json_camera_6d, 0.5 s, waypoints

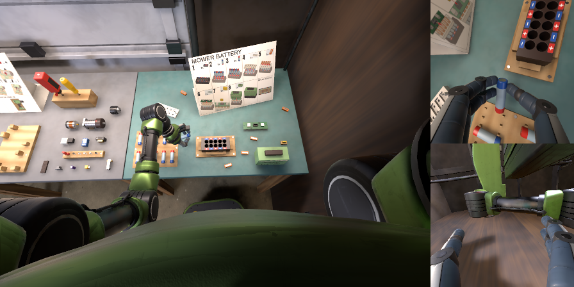R 229 248 459, 3 -25 -97, 9 97 -24, 126, tips 0 -75 146, 12 74 147, -12 74 147. L -137 -37 945, 37 2 93, 22 97 -11, 12, tips 0 14 145, 12 -15 146, -12 -15 147. Base. Head -7 68. Camera 1794, 0 -37 -93
{"right": {"position": [0.229, 0.248, 0.459], "rotation": [-0.995, 0.082, -0.056, 0.094, 0.965, -0.244], "gripper": 0.126, "thumb": [0.000, -0.075, 0.146], "index": [0.012, 0.074, 0.147], "middle": [-0.012, 0.074, 0.147]}, "left": {"position": [-0.137, -0.037, 0.945], "rotation": [0.903, -0.249, -0.350, 0.225, 0.968, -0.110], "gripper": 0.012, "thumb": [0.000, 0.014, 0.145], "index": [0.012, -0.015, 0.146], "middle": [-0.012, -0.015, 0.147]}, "base": [0.000, 0.000, 0.000], "head": [-0.120, 1.191]}

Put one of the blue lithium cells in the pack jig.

{"right": {"position": [0.229, 0.248, 0.459], "rotation": [-0.995, 0.082, -0.056, 0.094, 0.965, -0.245], "gripper": 0.126, "thumb": [0.000, -0.075, 0.146], "index": [0.012, 0.074, 0.147], "middle": [-0.012, 0.074, 0.147]}, "left": {"position": [-0.035, -0.035, 0.894], "rotation": [0.392, -0.397, -0.830, 0.457, 0.867, -0.199], "gripper": 0.000, "thumb": [0.000, -0.002, 0.137], "index": [0.012, -0.004, 0.142], "middle": [-0.012, -0.002, 0.142]}, "base": [0.000, 0.000, 0.000], "head": [-0.121, 1.189]}
